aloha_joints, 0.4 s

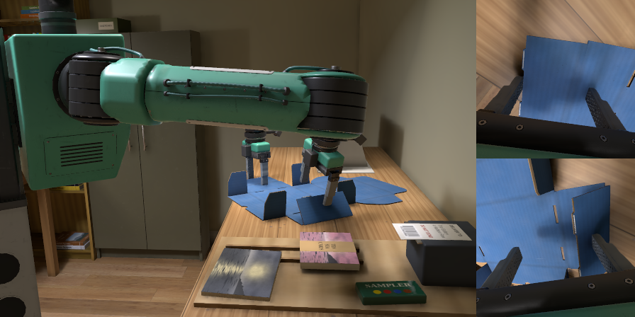R joints 84 49 -95 100 -85 67 -125, 597 -198 64, 3 30 -95, -9 -95 -30, 100. L joints 84 31 -99 88 86 -75 52, 630 135 14, 0 -4 -100, -10 -99 4, 90. Torso joints 639. Base. Camera -118 -1064 392, 48 85 -21, 87 -50 -3
[1.458, 0.539, -1.729, 1.538, 1.499, -1.315, 0.914, 0.81, 1.467, 0.853, -1.653, 1.748, -1.492, 1.164, -2.189, 0.91, 0.639, 0.000, 0.000, 0.000]

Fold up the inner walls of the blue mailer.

[1.454, 0.542, -1.726, 1.542, 1.502, -1.306, 0.915, 0.81, 1.447, 0.830, -1.677, 1.739, -1.547, 1.158, -2.165, 0.81, 0.639, 0.000, 0.000, -0.001]
